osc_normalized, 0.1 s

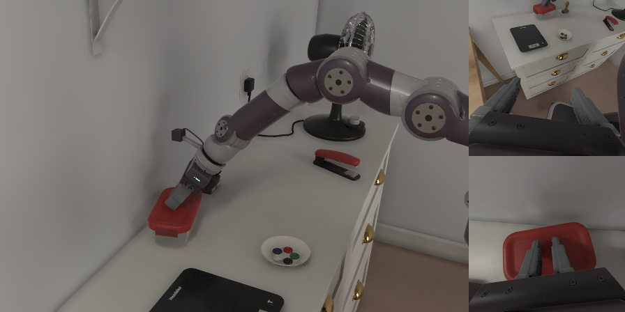R 536 -637 82, 50 -29 -81, -50 -87 0, 22. L 324 32 227, 17 -76 -63, -98 -19 -3, 94. Camera 818 390 733, -34 -82 -45, -93 36 4

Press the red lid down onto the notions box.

[-0.002, 0.001, -0.013, 0.000, 0.000, 0.000, 0.53, -0.001, 0.001, 0.000, 0.000, 0.000, 0.000, -1.00]
